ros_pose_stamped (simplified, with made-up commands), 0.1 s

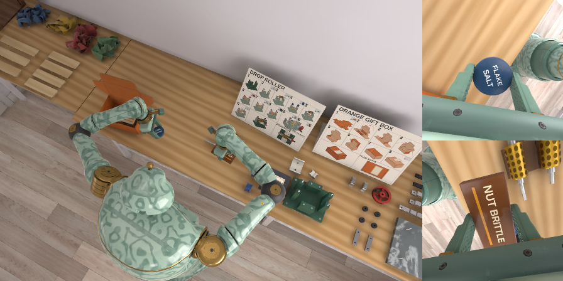R 461 -58 198, 1 1 -100, 100 -3 1, 54. L 393 272 201, 8 -30 -95, -90 -43 6, 54. Base. Camera 7 -292 1527, 33 22 -92, 52 -85 -2
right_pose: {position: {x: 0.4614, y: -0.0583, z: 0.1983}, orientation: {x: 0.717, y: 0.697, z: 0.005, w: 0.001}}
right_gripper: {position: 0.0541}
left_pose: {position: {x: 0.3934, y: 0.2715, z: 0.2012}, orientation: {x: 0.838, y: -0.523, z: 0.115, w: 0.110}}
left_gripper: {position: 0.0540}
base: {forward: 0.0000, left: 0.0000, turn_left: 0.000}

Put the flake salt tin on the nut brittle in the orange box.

right_pose: {position: {x: 0.4613, y: -0.0573, z: 0.1987}, orientation: {x: 0.717, y: 0.697, z: 0.005, w: 0.002}}
right_gripper: {position: 0.0443}
left_pose: {position: {x: 0.3932, y: 0.2728, z: 0.2011}, orientation: {x: 0.837, y: -0.523, z: 0.116, w: 0.111}}
left_gripper: {position: 0.0472}
base: {forward: 0.0009, left: 0.0354, turn_left: 0.022}
